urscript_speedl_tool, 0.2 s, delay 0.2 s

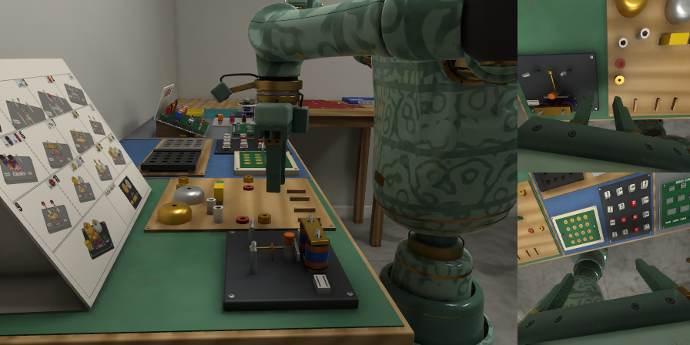R 91 -37 1145, 0 100 0, -6 0 100, 110. L 29 181 607, 0 100 0, 21 0 98, 34. Base. Camera 266, 0 27 96, 100 -1 0

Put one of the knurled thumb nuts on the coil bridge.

speedl(in_tool([0.000, 0.000, 0.000, 0.00, 0.00, 0.00]), a=5) # right
rq_move(0) # right
speedl(in_tool([0.018, 0.053, 0.059, 0.01, 0.01, -0.59]), a=5) # left
rq_move(176) # left
set_base([0.000, 0.000, 0.00])
